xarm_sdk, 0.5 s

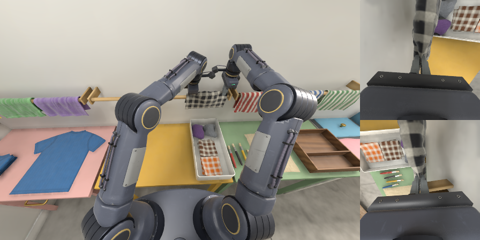R 612 -287 386, 13 0 -99, 99 -1 14, 3. L 609 -95 384, 34 0 -94, -94 1 -34, 4. Base. Head -3 49. Camera 52 -6 803, 66 -3 -75, -5 -100 0
right.set_servo_cartesian([612.0, -287.1, 386.1, 172.2, 0.2, 89.5])
right.set_gripper_position(20)
left.set_servo_cartesian([608.6, -94.7, 384.3, -160.0, 0.0, -90.8])
left.set_gripper_position(34)
base.move(0.0, 0.0, 0.0)
head.move(-3.0, 48.7)

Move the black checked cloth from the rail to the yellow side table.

right.set_servo_cartesian([611.7, -286.4, 388.3, 171.8, 0.3, 89.5])
right.set_gripper_position(21)
left.set_servo_cartesian([607.5, -94.9, 386.5, -160.0, 0.0, -90.8])
left.set_gripper_position(48)
head.move(-3.1, 48.7)
